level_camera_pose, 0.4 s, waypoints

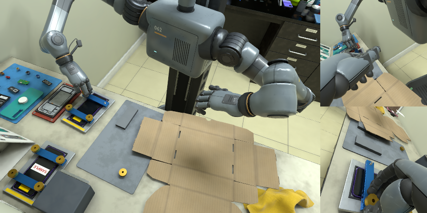R -289 642 605, 1 100 2, 67 1 -74, 19, tips 16 28 124, 25 64 125, 6 64 124, -14 42 57. L 211 513 412, 2 97 23, 88 9 -47, 0, tips 67 -95 79, 27 -81 105, 6 -85 111, -16 -79 106. Camera 1516, 4 77 64, 100 -5 0
R428661401501600502567501426019t500500500i500500500m500500500r500500500 L553628353502597523588509453000t500500500i500500500m500500500r500500500

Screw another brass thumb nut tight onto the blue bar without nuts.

R428661401501600500550500413025t501497500i500504500m500503500 Lt499500500r500500499
